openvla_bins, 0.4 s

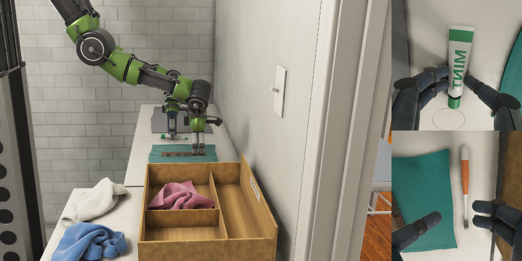R 4 77 1396, -1 95 32, 7 32 -94, 41, tips 0 -29 129, 12 29 131, -12 29 131. L -102 19 1740, -1 95 33, 7 33 -94, 20, tips 0 18 145, 12 -19 147, -12 -18 146. Base. Camera 602, 1 -95 -32

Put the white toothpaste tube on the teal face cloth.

128 128 128 128 128 128 82 128 128 128 128 128 128 128 128 128 131 113 98 128 128 128 10 128 128 128 128 128 128 128 128 128 128 128 128
